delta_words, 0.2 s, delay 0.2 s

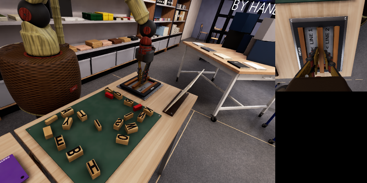R 67 369 731, 3 100 4, -82 0 57, 16. Base. Camera 411, 6 53 84, 99 -12 0

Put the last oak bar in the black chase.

R left 1 down 6 tipnear 1 cw 1 tipleft 1 close 3 B500500500
